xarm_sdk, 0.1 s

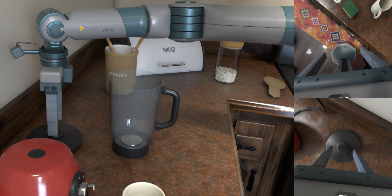R 646 -693 65, 0 0 -100, -49 -87 0, 76. L 440 -46 280, 0 0 -100, 0 -100 0, 128. Camera 949 68 510, -57 -72 -40, -80 59 9
right.set_servo_cartesian([646.4, -692.6, 65.1, 179.8, 0.0, -29.7])
right.set_gripper_position(502)
left.set_servo_cartesian([440.1, -45.7, 279.8, -179.9, 0.1, 0.1])
left.set_gripper_position(850)

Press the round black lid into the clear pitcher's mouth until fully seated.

right.set_servo_cartesian([645.9, -692.4, 64.9, 179.8, 0.1, -29.7])
left.set_servo_cartesian([440.1, -45.7, 280.0, -180.0, 0.0, 0.1])
